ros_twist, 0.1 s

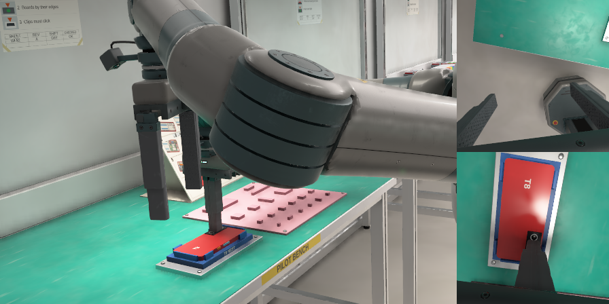R 618 -115 39, 1 1 -100, 94 -34 1, 0. L 526 322 247, 0 0 -100, 0 -100 0, 128. Camera 233 1052 476, 27 -94 -22, -96 -27 -7

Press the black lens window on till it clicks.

right_twist: {linear: {x: 0.000, y: 0.001, z: 0.000}, angular: {x: 0.00, y: 0.00, z: 0.00}}
right_gripper: {position: 0.000}
left_twist: {linear: {x: 0.000, y: 0.000, z: 0.000}, angular: {x: 0.00, y: 0.00, z: 0.00}}
left_gripper: {position: 0.128}
